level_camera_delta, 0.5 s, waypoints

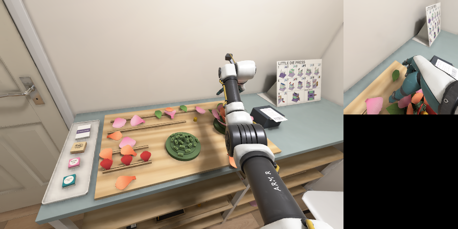R 312 357 720, -34 86 38, 81 7 58, 72, tips 15 -12 123, 15 106 124, 6 44 74, -10 40 66, -22 39 59. Base. Head -24 30. Camera 515, 3 59 81, 100 -4 0

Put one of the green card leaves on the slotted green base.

R498499500500500500499t500500500i500500500m500500500r500500500l500500501 B492527596
